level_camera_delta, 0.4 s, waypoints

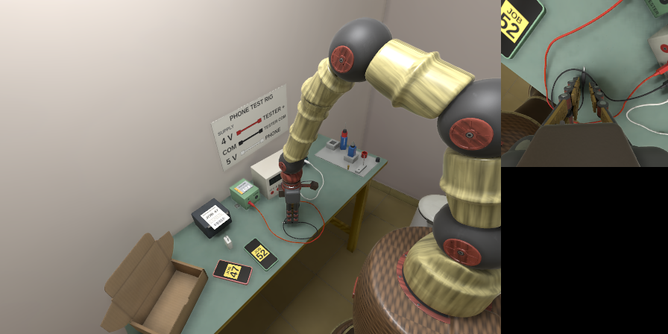R 55 804 655, -3 100 0, 2 0 100, 20. Base. Camera 844, -9 63 77, 99 14 0

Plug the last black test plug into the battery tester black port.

R502515497501511500500 B500500500
